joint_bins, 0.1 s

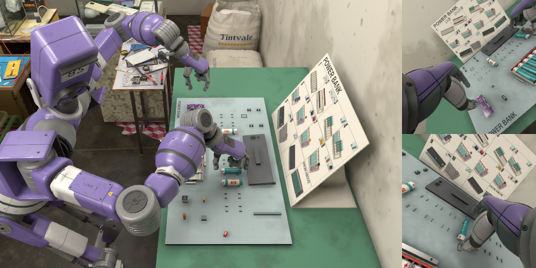R joints 124 33 -80 101 -121 86 -113, 592 -67 42, 0 0 -100, 100 0 0, 51, tips 15 2 124, 14 92 126, 6 43 74, -10 40 66. L joints 151 73 -95 122 85 -75 41, 486 252 111, 0 0 -100, -98 17 0, 23, tips 15 -20 125, 15 -73 126, 6 -44 74, -10 -40 67. Torso joints 341. Base. Camera 509 -857 911, -1 73 -68, 100 0 -1

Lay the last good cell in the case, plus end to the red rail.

127 128 127 129 127 127 128 134 128 128 128 128 128 128 128 128 128 128 128 128 128 128 128 128 128 128 128 62 128 128 128 128 128 128 128 128 128 128 128 128 128 128 128 128
